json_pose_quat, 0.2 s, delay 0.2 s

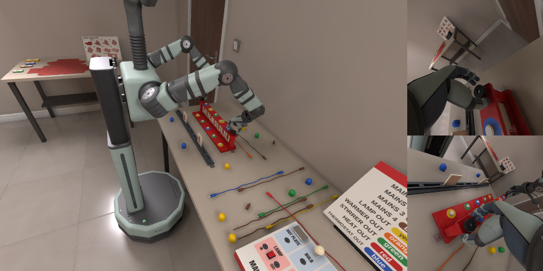R 481 -222 128, 1 0 -100, -35 94 0, 43, tips 13 11 104, 20 67 105, 5 67 105, -8 34 56. L 480 220 124, 1 1 -100, 34 -94 -1, 42, tips 13 -12 104, 20 -67 105, 5 -66 105, -8 -34 55. Base. Camera -46 -906 714, 36 72 -60, 91 -40 7
{"right": {"position": [0.481, -0.222, 0.128], "rotation": [0.004, -0.176, 0.984, 0.001], "gripper": 0.043, "thumb": [0.013, 0.011, 0.104], "index": [0.020, 0.067, 0.105], "middle": [0.005, 0.067, 0.105], "ring": [-0.008, 0.034, 0.056]}, "left": {"position": [0.480, 0.220, 0.124], "rotation": [0.005, -0.985, -0.172, -0.004], "gripper": 0.042, "thumb": [0.013, -0.012, 0.104], "index": [0.020, -0.067, 0.105], "middle": [0.005, -0.066, 0.105], "ring": [-0.008, -0.034, 0.055]}, "base": [0.000, 0.000, 0.000]}

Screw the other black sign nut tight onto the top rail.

{"right": {"position": [0.480, -0.221, 0.127], "rotation": [0.005, -0.575, 0.818, -0.003], "thumb": [0.013, 0.012, 0.104], "index": [0.020, 0.068, 0.105], "middle": [0.005, 0.068, 0.105]}, "left": {"position": [0.476, 0.220, 0.124], "rotation": [0.000, -0.818, -0.575, -0.005], "ring": [-0.009, -0.034, 0.055]}}
